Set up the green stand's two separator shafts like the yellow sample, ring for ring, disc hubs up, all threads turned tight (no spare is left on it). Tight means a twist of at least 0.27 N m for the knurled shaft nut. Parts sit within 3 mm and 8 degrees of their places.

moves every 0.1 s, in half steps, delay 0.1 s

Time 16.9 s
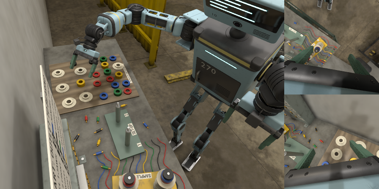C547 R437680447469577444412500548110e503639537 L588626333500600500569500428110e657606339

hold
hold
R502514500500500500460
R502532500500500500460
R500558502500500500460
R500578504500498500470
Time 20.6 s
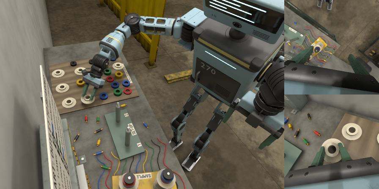C547 R444718437469577444413500548042e501650529 L588626333500600500569500428110e657606339

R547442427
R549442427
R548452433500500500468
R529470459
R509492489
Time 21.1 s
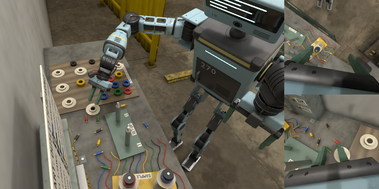C547 R457703418468576444412499548025e499645520 L588626332500600500569500428110e657606339

hold
R500500500
R500502500500500500540
R497510506500500500540
R490522515500500498540
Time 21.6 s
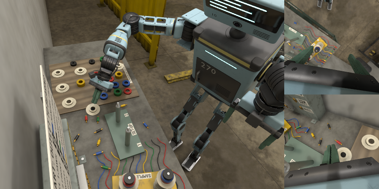C547 R457704418468576444413499548009e499645519 L588626332500600500569500428110e657606339

R481542528500500498540
R474558537
R476552536
R485536524
R492518513
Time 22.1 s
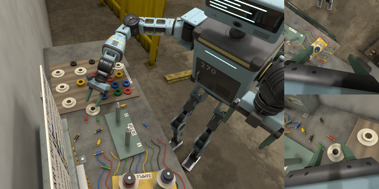C547 R452715426469577444413500549056e499649522 L588626333500600500569500428110e657606339

hold
hold
R502514496506500503500
R503528492513500506500
R503536494515502506500
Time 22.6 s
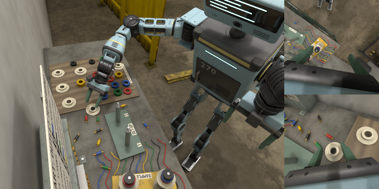C547 R452719426468578446412497548056e500650522 L588626333500600500569500428110e657606339

R500534500513502506500
R500532504509500505500
R500528504506500503500e499502488
R498522504
R498512502
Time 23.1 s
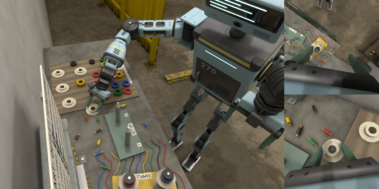C547 R451727427464581454413489548056e499652517 L588626333500600500569500428110e657606339

R502508500
hold
R500502500 L500500500
hold
R500502500500500500460
R500502500500500500460
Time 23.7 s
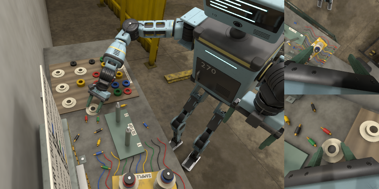C547 R451729427464581454413489548056e499653516 L588626333500600500569500428110e657606339

R500502500500500500460
R500502500500500500490
R500498500500500498490
R508484497496498498490
R515464492490498497500
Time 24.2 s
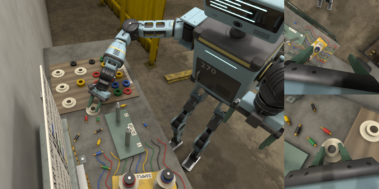C547 R452728427465582454413490548042e499653516 L588626332500600500569500428110e657606339

R527436479485500494500
R536416468481500492500
R539410454
R538414448496500498500e494468481
R539416438
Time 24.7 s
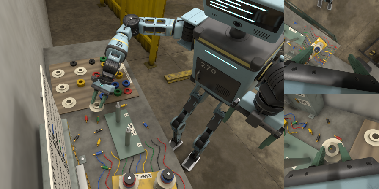C547 R460709418469577444412500548042e499648521 L588626333500600500569500428110e657606339

R540422434
R546428431500498500500
R552434429
R560444428e499474439
R569454427e501474434
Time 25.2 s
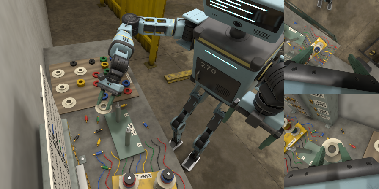C547 R473689400469577444412500548042e497641508 L588626333500600500569500428110e657606339

R576468430e504482430
R582482431e508488428
R584494433e512494427
R581502439e516498429
R563510455
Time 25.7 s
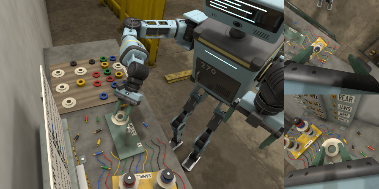C547 R494683380469577444412500548042e499636489 L588626333500600500569500428110e657606339

R542506470
R520504486
hold
R500500500
hold
R500502500
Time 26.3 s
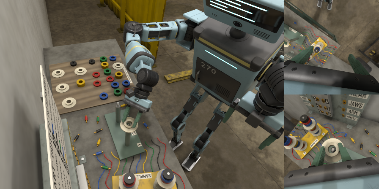C547 R502684375469577444412500548042e501637480 L588626333500600500569500428110e657606339

R498506498
R496510498500500498500
R498512498
R498516498
R500526498
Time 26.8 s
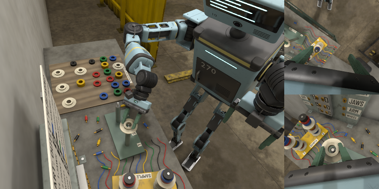C547 R502686374470577444412500548042e501638480 L588626333500600500569500428110e657606339

R500536498
R500540500
R500542500
R500554500e500522498
R500570500e503530494
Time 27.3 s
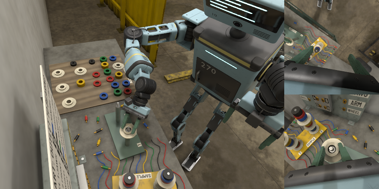C547 R502697374470577444412500548042e502643479 L588626333500600500569500428110e657606339

R498580500e505540494
R498582500e509544495
R498584500e511546493
R498580500e511544493
R498564500e509536493
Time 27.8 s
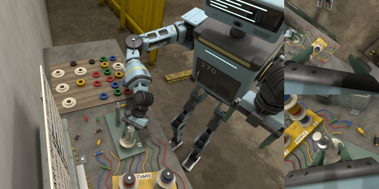C547 R502719374470577444412500548042e503654477 L588626333500600500569500428110e657605339

R498542500e507522495
R498520500
hold
hold
hold
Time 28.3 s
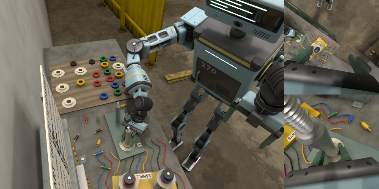C547 R502726374470577444412501548042e505659476 L588626333500600500569500428110e657606339

R498506500500500500520
hold
hold
hold
R498504504
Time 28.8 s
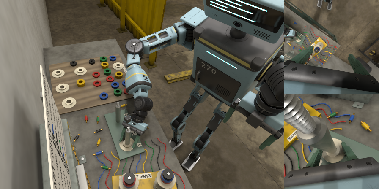C547 R502726374470576443412500548061e505659476 L588626332500600500569500428110e657606339

R499488510
R502464516502502500500
R503430525
R504412535e478448538
R497404542e479442546
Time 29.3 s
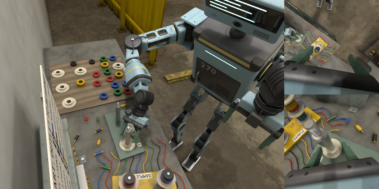C547 R502716378469577444413500548062e503655480 L588626332500600500569500428110e657606339

R491406545e482444550
R482406548e483446558
R478414554e487454561
R467422561e492460570
R458432568e495466580
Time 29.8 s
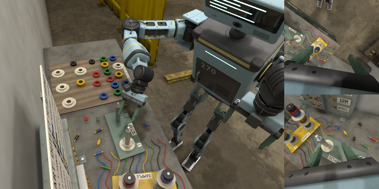C547 R498690392469577444412500548062e498641495 L588626332500600500569500428110e657606339

R451454579e500480591
R446478584e504494593
R442494586e510500594
R442516588e514512590
R442520586500500502500e520512589
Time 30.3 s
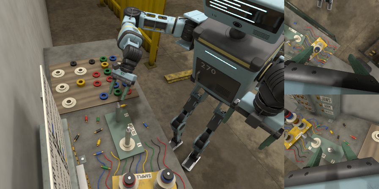C547 R484683414469577444413500548062e498636519 L588626332500600500569500428110e657606339

R446534586e523514581
R448536585
R448544585
R450544583
R452548585
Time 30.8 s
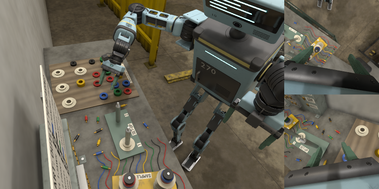C547 R469692438469577444412500548062e505640541 L588626333500600500569500428110e657606339

R454550583
R454550583
R457552582
R459554582
R459554582
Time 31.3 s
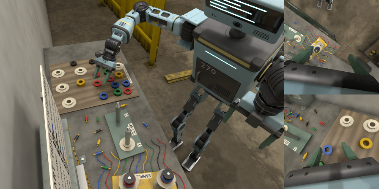C547 R457706461469577444412500548062e513643554 L588626333500600500569500428110e657606339

R461550578
R471538559
R481526540
R492514519
hold
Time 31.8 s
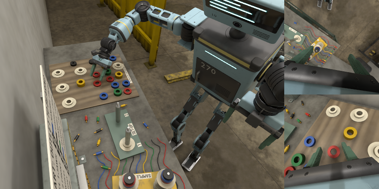C547 R450717478469577444412500548062e516644558 L588626333500600500569500428110e657606339

hold
hold
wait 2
R502500498
hold
R500500500
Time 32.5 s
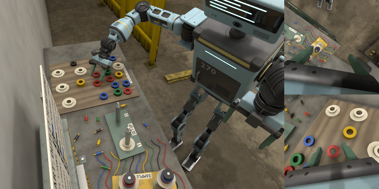C547 R450717477469577444412500548062e516644558 L588626333500600500569500428110e657606339

hold
hold
R502518500
R502538500
R502546500
R500540500
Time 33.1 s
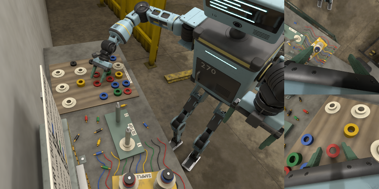C547 R450722477469577444412500548062e515645557 L588626333500600500569500428110e657606339

R500530500
R500520502
R500510500
hold
hold
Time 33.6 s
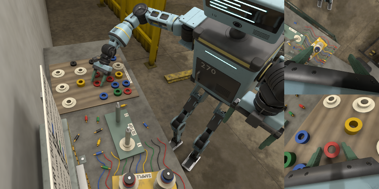C547 R450728477469577444412500548062e514647555 L588626333500600500569500428110e657606339

hold
R500500500500500500460
R500500500500500500460
R500500500500500500460
R500500500500500500490
R503494492500500500490
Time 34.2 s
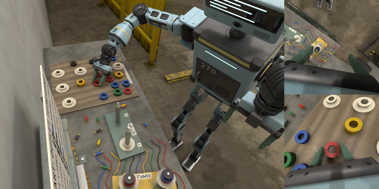C547 R450728477469577444412500548049e514647555 L588626333500600500569500428110e657606339

R508482481500500500490
R516464462
R527446441e494486495
R534434427e493484491
R537428424
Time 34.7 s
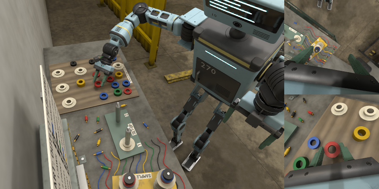C547 R455719467469577444412500548049e513645554 L588626333500600500569500428110e657606339

R539432426
R539432424
R541432422
R541436420
R541440418e473482453
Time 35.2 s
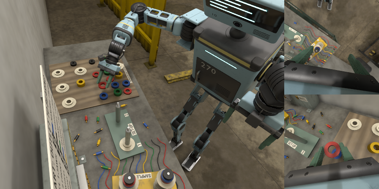C547 R465700446469577444413500548049e509642548 L588626333500600500569500428110e657606339

R544444416498500500500
R544448414
R546454411
R547462409
R547470407e480480413
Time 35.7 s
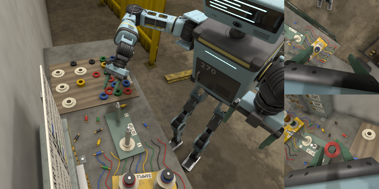C547 R477686422469576444413500549049e501638532 L588626333500600500569500428110e657606339

R549480405e484478408
R551488403
R551502405
R551504403
R551510405e508500398
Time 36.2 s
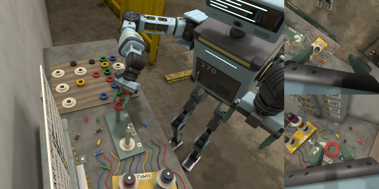C547 R491683396468577444413500549049e497635505 L588626332500600500569500428110e657606339

R549514405498498500500e515502399
R541514420e517506417
R531510443
R518512470
hold
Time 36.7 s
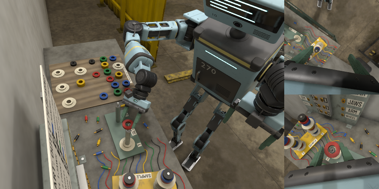C547 R501686375469576443412500548049e501636481 L588626332500600500569500428110e657606339

R500498500
hold
R500500500
R500510500
R500524498502502498500
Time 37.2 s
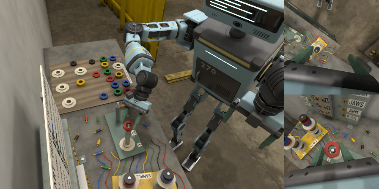C547 R502686374469576443412500548049e501636480 L588626333500600500569500428110e657606339

R500536498
R500542500
R500548500
R500554500
R500564500e503528494
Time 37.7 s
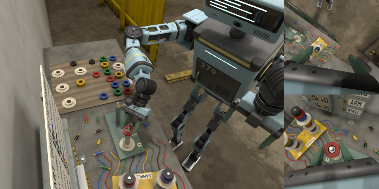C547 R502698374469577444413500549049e502642478 L588626333500600500569500428110e657606339

R500574500
R500580500
R498582500
R500570500
R500552500
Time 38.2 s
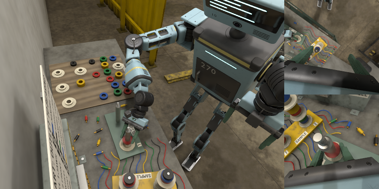C547 R502718374469577444413500548049e503653477 L588626333500600500569500428110e657606339

R500530500e505510494
R500512500
hold
hold
hold
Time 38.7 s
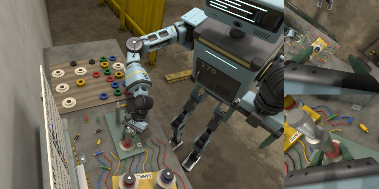C547 R502723374469577444413500549049e504656476 L588626333500600500569500428110e657606339

R500506500500500500514
hold
hold
hold
R505492509
R511484523
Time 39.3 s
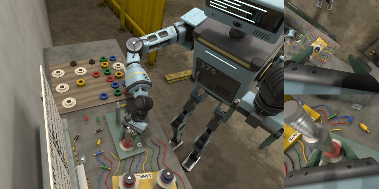C547 R502724374469577444413500549063e504657475 L588626332500600500569500428110e657606339

R519478546
R524476575
R521478595502502500500e477484580
R512482604e480482588
R500488607500502500500e485486599
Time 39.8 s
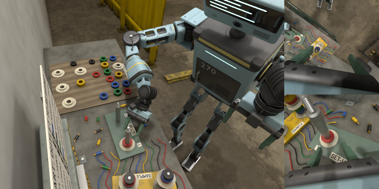C547 R507719390468577444413500549063e500654489 L588626332500600500569500428110e657606339

R488496607500504498500e492490604
R480498606e500488607
R472500606500504500500e508488610
R466502605e518488611
R460502602502504500500e524482609
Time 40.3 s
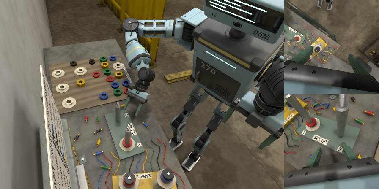C547 R504717419467577445414500552063e499651518 L588626333500600500569500428110e657606339

R455502600502504500500
R451502597
R447500595500502500500
R447498593500504500500
R455496579
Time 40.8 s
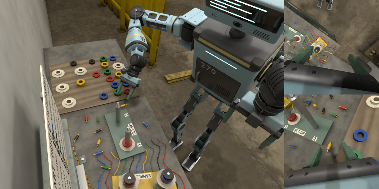C547 R491717446465577446416500554063e509646547 L588626333500600500569500428110e657606339

R467496557
R480496532
R490498513
hold
hold
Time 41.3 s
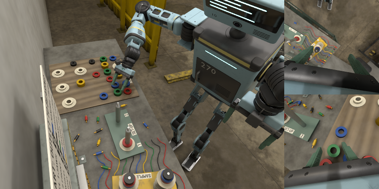C547 R484716460465577447417500555063e517644559 L588626333500600500569500428110e657606339

hold
R502520498
R502538498500502500500
R500546500
R500544500
